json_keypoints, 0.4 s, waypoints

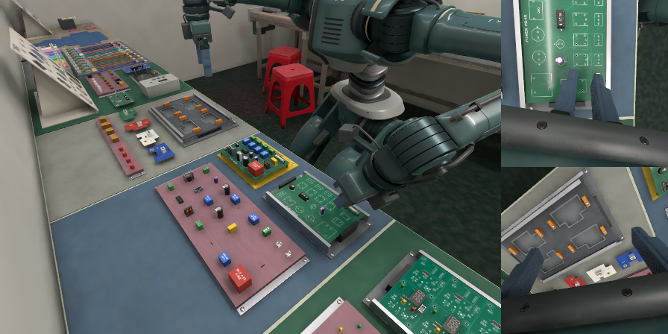R 484 -22 205, 0 0 -100, 0 100 0, 110. L 299 469 64, 6 -44 -90, -99 -13 0, 18. Base. Camera 572 768 454, -20 -75 -63, -96 29 -4
{"right": {"points": [484.3, -21.7, 325.2, 484.4, -86.6, 205.2, 484.4, 43.4, 205.3]}, "left": {"points": [292.0, 521.8, 171.6, 279.9, 466.9, 63.9, 317.5, 471.6, 63.9]}, "base": [0.0, 0.0, 0.000]}

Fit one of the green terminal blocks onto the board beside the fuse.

{"right": {"points": [484.6, -21.9, 325.0, 484.6, -86.9, 204.9, 484.6, 43.1, 205.0]}, "left": {"points": [386.5, 489.6, 182.1, 356.3, 473.9, 65.5, 389.4, 455.6, 65.5]}}
